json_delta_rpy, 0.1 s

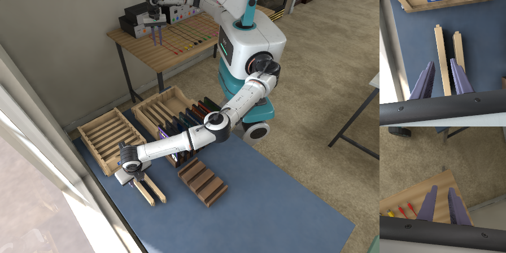R 435 -439 984, 0 0 -100, 100 -2 0, 25. L 616 415 838, 10 -17 -98, -85 -53 0, 36. Base. Camera 460 867 1693, -11 -63 -77, -98 18 -1

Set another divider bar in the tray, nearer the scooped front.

{"left": {"position": {"x": -0.2, "y": 0.2, "z": -10.3}, "rotation": {"roll": 0.1, "pitch": -0.2, "yaw": 0.2}, "grip": 0.27}}
